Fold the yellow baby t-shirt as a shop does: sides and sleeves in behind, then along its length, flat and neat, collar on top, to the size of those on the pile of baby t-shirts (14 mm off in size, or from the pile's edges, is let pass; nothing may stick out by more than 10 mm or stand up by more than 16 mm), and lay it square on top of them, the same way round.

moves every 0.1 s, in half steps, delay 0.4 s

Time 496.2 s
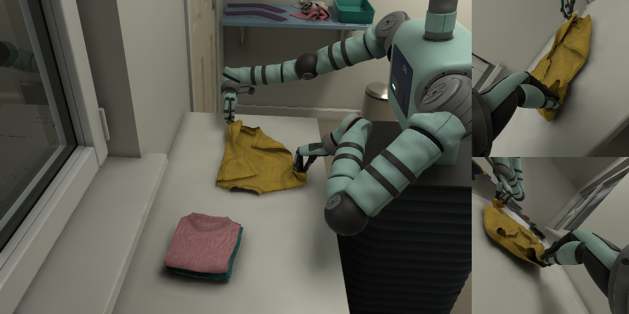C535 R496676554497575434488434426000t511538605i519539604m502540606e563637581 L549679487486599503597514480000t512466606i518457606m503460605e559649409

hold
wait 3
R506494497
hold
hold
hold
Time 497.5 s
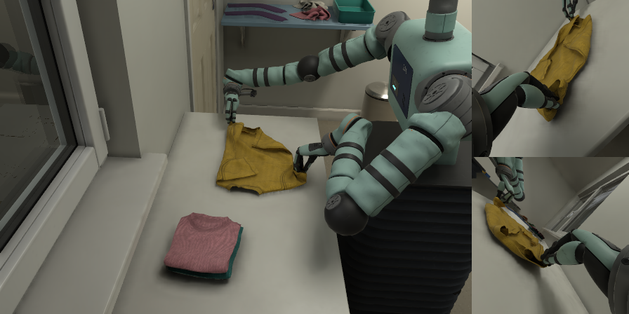C535 R497676555495574433488433427000t511538605i519539604m502540606e566640582 L549679487486599503597514480000t512466606i518457606m503460605e559649409

R516490499497506507500
R518492499497506507500
R520496499499506506500
R520498500499506508500
R520498500499506508500
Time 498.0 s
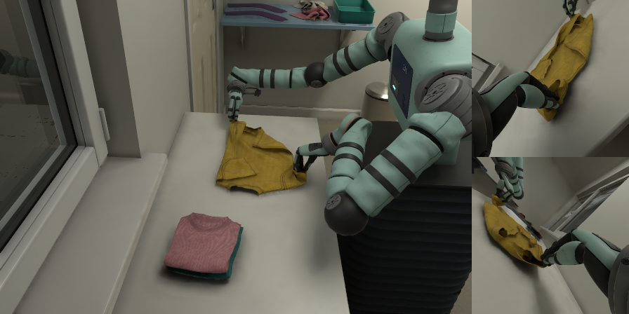C535 R499674555488574434488432427000t511538605i519539605m502539606e575648585 L549679487486599503597514480000t512466606i518457606m503460605e559649409

R520500499497506507500
R520500499497504505500
R516502499499504504500
R514504500
R512506498498502502500
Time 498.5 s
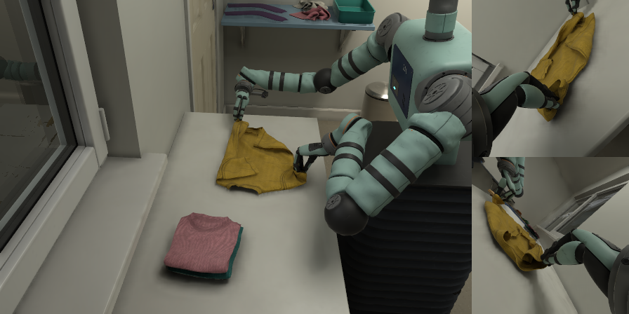C535 R504674555478572434488431429000t511538605i519539604m502539606e584654586 L549679487486599503597514480000t512466606i518457606m503460605e559649409

R510504498
hold
hold
hold
hold
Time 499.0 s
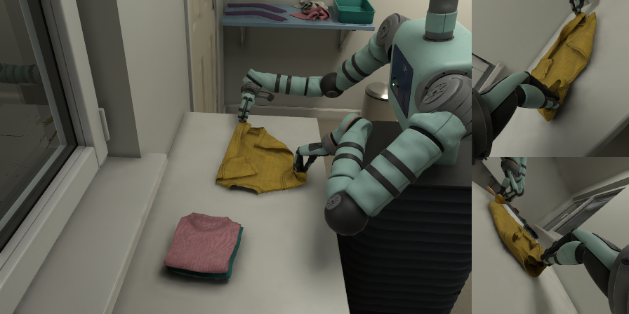C535 R507676555475570433488429430000t511538605i519539605m502539606e589657586 L549679487486599503597514480000t512466606i518457606m503460605e559649409

hold
R502498500
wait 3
L504502499501500504500
L508508499501500508500
L508510499502500510500
R502496498 L508508501502500510500
L510504498t502484494i499510496m501502498
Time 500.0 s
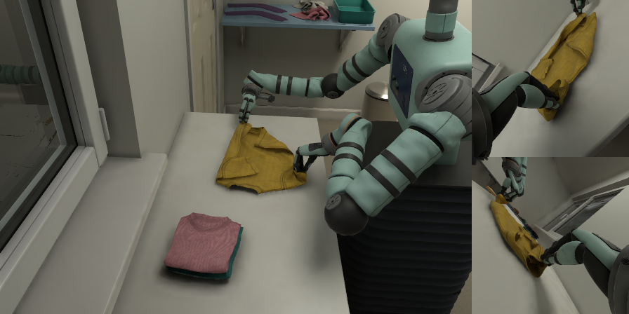C535 R507676555475570433488429430000t511539605i519539605m502539606e589657586 L549679487485599503597515480000t512466606i518457606m503460605e559649409

L510502498t501497498i500499499m501494500
L508500499t500507499i500490501m500488500
Lt500500499i499498500m500499500
L506498497t500503499i499498499m500497500
Lt500507499i500495499m500494500
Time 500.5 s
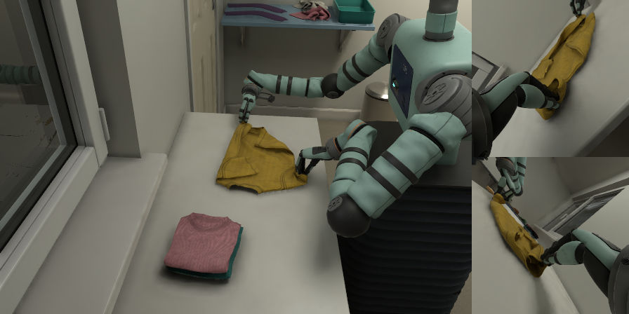C535 R507676555475570433488429430000t511539605i519539605m502539606e589657586 L551681487479598504596521480000t513466606i519456606m503458605e561651409

Lm500491500
Li500494500
Lt500503500
hold
hold
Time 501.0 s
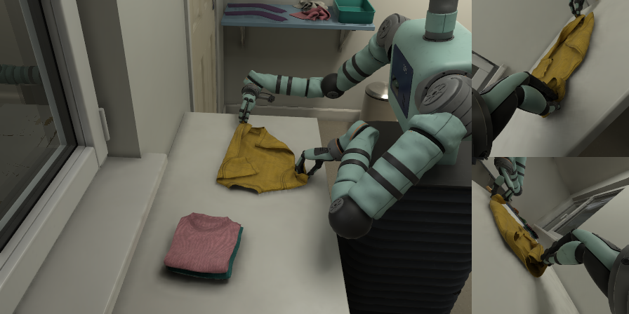C535 R507676555475570433488429430000t511539605i519539604m502539606e589657586 L552682486480598504596521480009t513471604i518450605m503450605e562651409

hold
R500496498 L504492499e492494501
R498494498 L504486499e494496503
R498492498 L502484500500500498500
R496492499502500500500 L502482500t500501500
R496492499 L502480498499500496500
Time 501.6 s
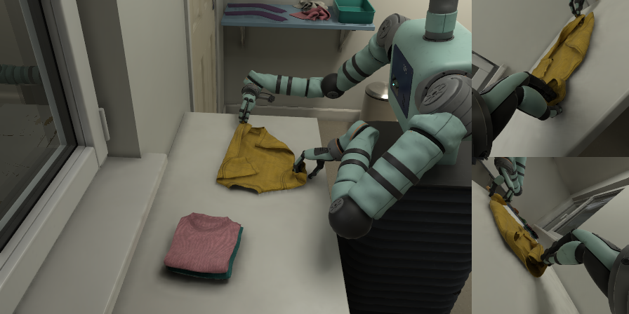C535 R507676555475570433488429430000t511539605i519539604m502539606e588657586 L552681486480598504596521480018t513476604i518445605m503445605e561651409

R496490499502498498500 L502480498
R493490497 L502478500499500496500
R493490497502500500500 L500474500499500494500i500499500
R493490497504500499500 L496472503499500494500
R494490499 L493470507499500492500t500501500i500499500m500499500e495502517
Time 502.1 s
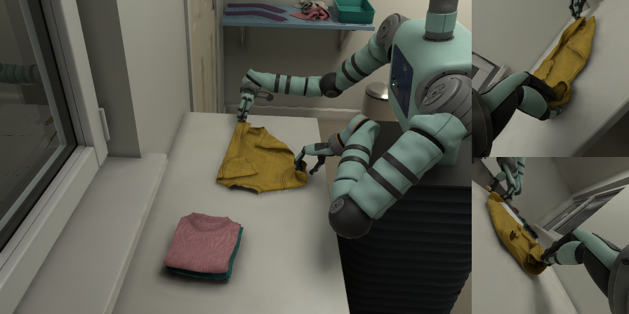C535 R506675555476571434488430429000t511539605i519539604m502539606e587656586 L552677486482598503596518480019t512476604i518445605m503445605e562652410

R494492499502500498500 L487466517498502490500i500499500
R491492497504500497500 L478466524498502490500t500502500i500499500m500499500
R491492497 L472472527498502488500m500499500
R491492497502500500500 L469478532498502486500i500499500m500499500
R491494497504500499500 L466484538498502486500m500499500
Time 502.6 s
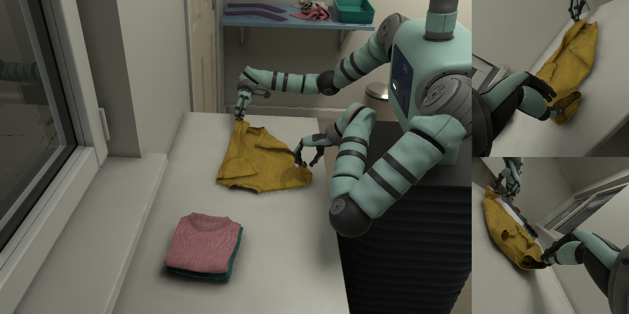C535 R503673555477573435487432428000t511539605i519539604m502539606e584654586 L550670488490599502597511479020t512477604i518444605m503444605e562653414

R491494497504502499500 L461490543498500486500t500501500i500499500m500499500
R489494498504502499500 L456492550498500486500i500499500m500499500
R489496498 L451492555498502486500t500501500i500499500m500499500
R491496497504502499500 L449492558498502486500i500499500m500499500
R491496497 L449494558498502486500
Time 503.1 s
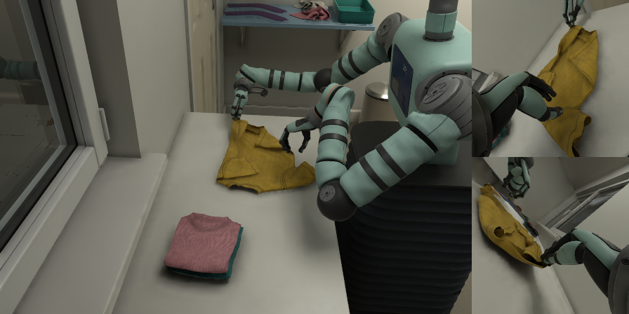C535 R500673555478575438486434426000t511539605i519539605m502539606e581652586 L541665498503600499598497478023t512478604i518443605m503443605e556650425

R489496498504502499500 L452496553498502486500e466452547
R489496496 L457496546498500486500e460438536
R491496495504502499500 L461498541498500488500e469444534
R491496497 L462504539498502490500e487462539
R491496497504502501500 L466510536500502490500
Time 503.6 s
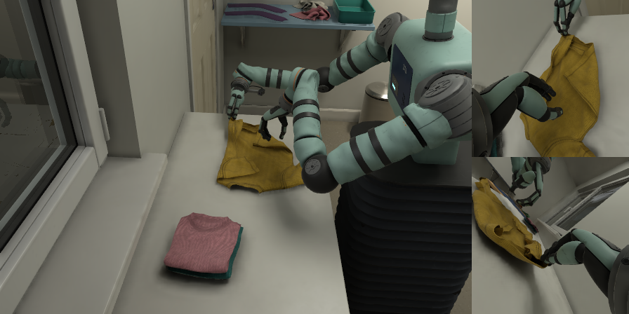C535 R497673555478577440484437424000t511540604i518537604m502540606e579651586 L527665514518598495596482477025t512479604i518442605m503442605e548641440

R493496497504502501500 L471514531500502490500
R493498497504504499500 L476514527499502492500
R491498497 L481514520499500494500
R493498497502502500500 L488514512499500496500
R493498497502502500500 L493512505499500496500
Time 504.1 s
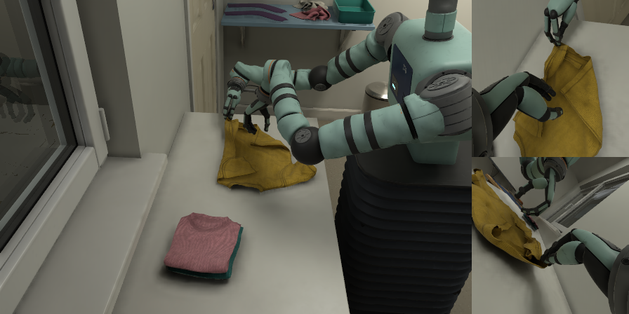C535 R494673555477579443483439422000t511540604i518537604m502540606e576649585 L518667525530595492592470476025t512479604i518442605m503442605e544631451

R493496497504502499500 L496510503
R495496497 L498508502500500498500
R495498497502502500500 L500508500500500498500
R495498497 L500506500500500498500
R498498498502502500500 L500504500
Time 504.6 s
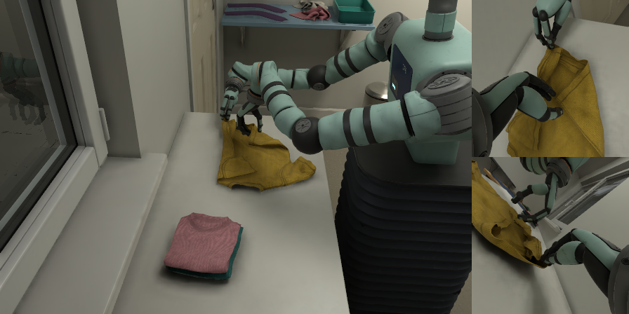C535 R491673555476581446481441421000t511540604i518537604m502540606e575648584 L514671529534593491590464477025t512479604i518442605m503442605e545629457

R498498498 L502502498
hold
L502498498
hold
hold
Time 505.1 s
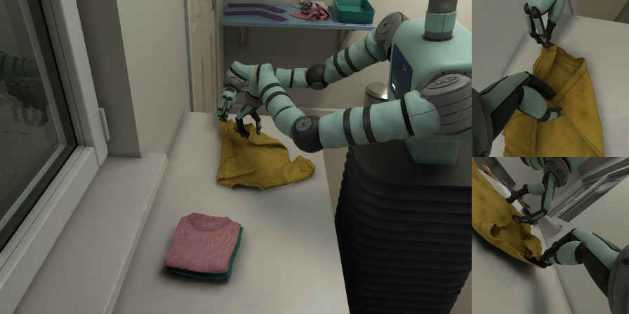C535 R490674554476581447479442421000t511540604i518537604m502540606e573647583 L514673530536593490590463477025t512479604i518442605m503442605e546630458

L500500498503496506500t501501501
L496502499504490511500
L493504497502490514500t500501500
L493504497502492514500i500499500m500499500
L496504499503492516500
L498506498503494516500
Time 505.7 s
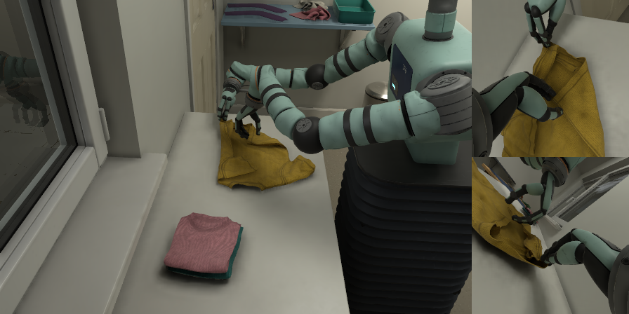C535 R490674554476581447479442421000t511540604i518537604m502540606e573647583 L513674530532594493592467480026t513480605i518442605m503442605e546630458

L500508498503496516500
L502508498503498516500
L504508497502498514500
L504508497502500514500
L504510497503500516500
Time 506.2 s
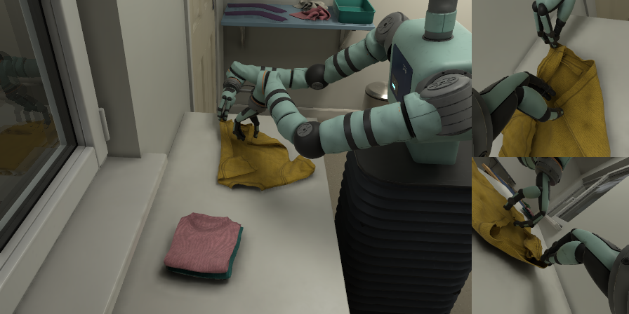C535 R490674554476581447479442421000t511540604i518537604m502540606e573647583 L511677530519598497597481485027t512480604i518441605m503441605e547633456

L504508499502500514500
L504504499501500508500
Lt500498500i500502500m500502500
L504498497t501494499i500504499m500502499
L506498497t501488497i500508498m500504498
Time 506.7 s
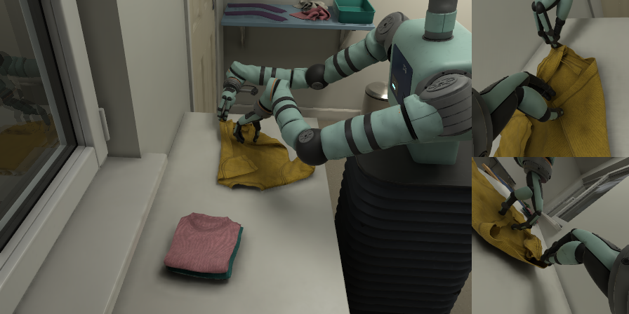C535 R490674554476581447479442421000t511540604i518537604m502540606e573647583 L511680530505600499599495485027t512480604i518441605m503441605e548636453

L508496497t501484496i500510497m500506498
L508496497
Li500505499
L506498497t500496499i500503500m500503500
L506496497t500497499i500503500m500503500
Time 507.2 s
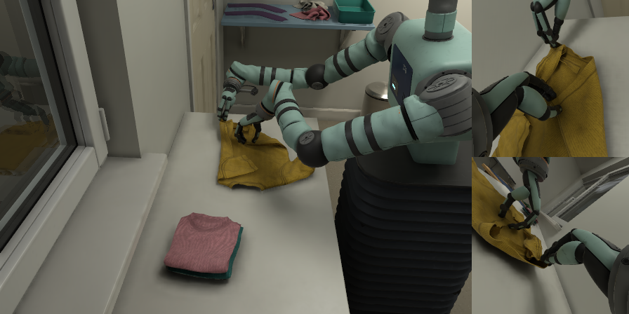C535 R489674554476581447479442421000t511540604i518537604m502540606e573647583 L511680530504600499599495485011t513470602i518448604m503445604e548637453

L506496497t500497499i499503499m500503500
L508496497t500496499i499504499m500503500
L510494496500500502500
Lt501496499i500504499m500502500
L504496499500500502500t501496499i500505499m500502500
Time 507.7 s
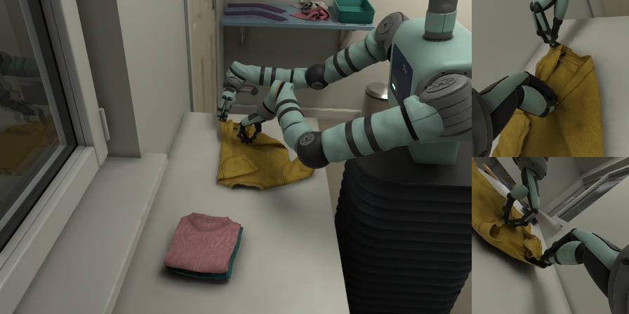C535 R490674554476581447479442421000t511540604i518537604m502540606e573647583 L513681530505600499599495485000t513462600i517454603m503451603e549637453

Lt501495499m500502500
L502498498i500506499m500502500
Lt501494498i500506498m500502500
Li500507498m500502500
Lt501493497m500502499
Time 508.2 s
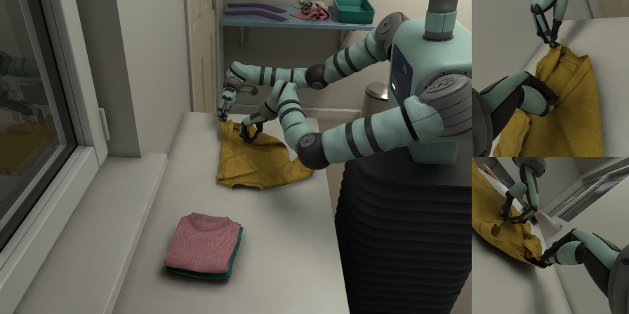C535 R490674554476581447479442421000t511540604i518537604m502540606e573647583 L513680530503600499599497485000t513461601i517454604m503454603e549638452

Li499507497
Li499507497m501502499
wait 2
L504494497m500501500
L504490497
L504488497
L504488499
L504488499
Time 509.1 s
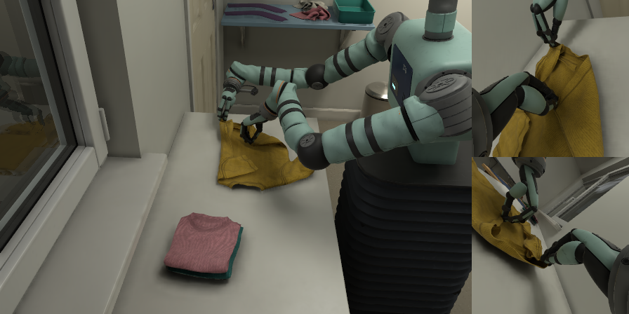C535 R490674554476581447479442421000t511540604i518537604m502540606e573647583 L514680530503600499599497485000t512461601i517455604m504456603e549638452

L504488497i500507497
L504490497
L502494498
hold
hold
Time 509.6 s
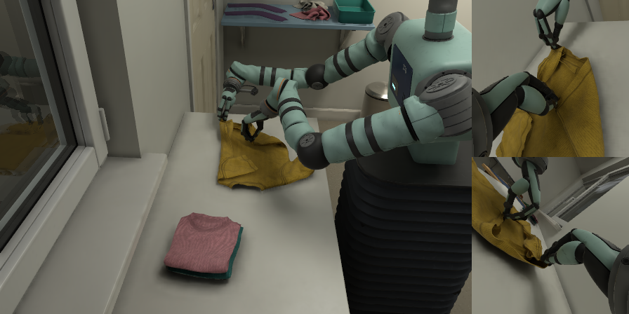C535 R490674554476581447479442421000t511540604i518537604m502540606e573647583 L514678530503600499599497485000t512461601i518455604m504456603e549638452

L506492501t500505503i500500501m500501501
L509486503502500500500t500504503i500501501
R502496500 L511482504504498501500i500502501m500502501
R502496500502500502500 L515482505504498501500t500499501i500504500m500503501
R502496500 L518482509504498501500t500497501i500505500m500504501e497494505
R502498500 L514484508t500496500i500506498m500505500e497494505
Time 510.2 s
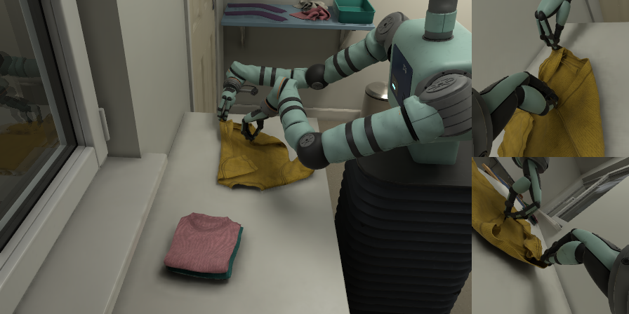C535 R489674554476581447479442421000t511540604i518537604m502540606e573647583 L515677530503600500599497485000t512463603i518455605m504456604e549638453

L507490503502500500500t501497499i499503499m500501499
Lt501498499i499500500m500499499
Lt501497499
Lt501495499i500501500m500500499
hold
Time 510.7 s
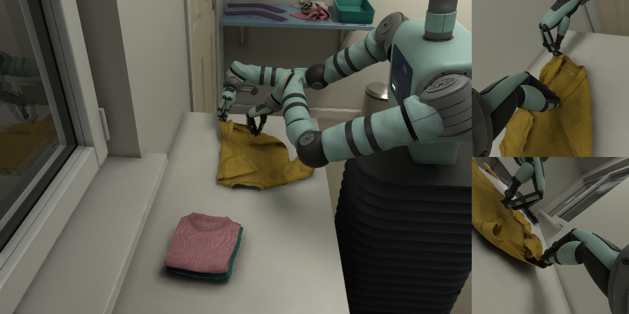C535 R489674555475582448480443420000t511540604i518537604m502540606e573647584 L517673532502600503599498487000t512466605i518459605m504459606e549637454

Li500503499
Lm500501500
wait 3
Li499502499
hold
hold
Lt501496499i500503499
hold
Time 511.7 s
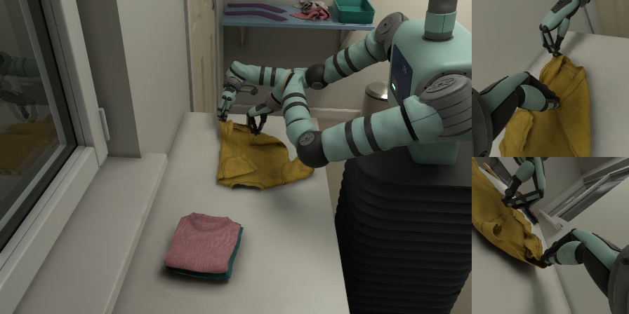C535 R489674555475582448480443420000t511540604i518537604m502540606e573647584 L518673533503600503599498486000t512464605i518457606m504458606e549637453

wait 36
Lt500497498
Li500503499
hold
L502496498
L497498494498500502500t501500500i500499500m500498500
L492500491496498503500t501502500i500498500
L492504489496498503500t501508500i500491500m500490500
L492506491497500505500t500503500i500497500m500497500
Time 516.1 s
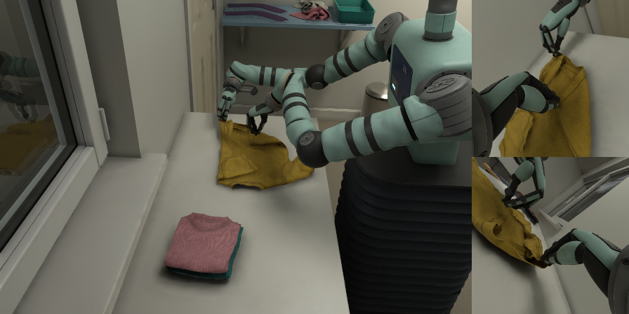C535 R489674555475582448480443420000t511540604i518537604m502540606e573647584 L518673533503600503599498486000t512464604i519457606m504458606e549637453

L494508491t500507500i499493500m500493500
L495510493t500503500i499498500m500498500
L497510494t500508500i499493499m500492499
L499512496t500512500i500489500m500489500
L500512498t500510500
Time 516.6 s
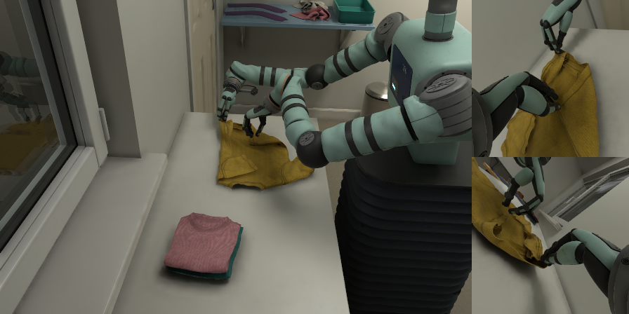C535 R489674555475582448480443420000t511540604i518537604m502540606e573647584 L515675531500600500599500487006t513470604i518451606m504451606e548637453

L500512498
L500510498
L502508498
L502504500500500500500
L502502498
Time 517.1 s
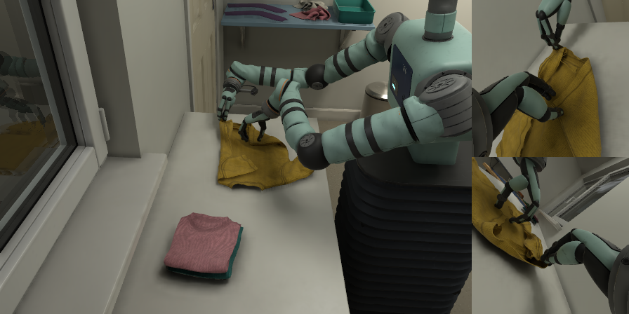C535 R489674555475582448480443420000t511540604i518537604m502540606e573647584 L514679530500600500599500487030t512482604i518439606m504439605e549638452

hold
L504498497t500499500i500502500m500501500
Lt501494499i500505499m500502499
L506498499t501489498i500508498m500504499
L508498499t501483496i499511497m500506498
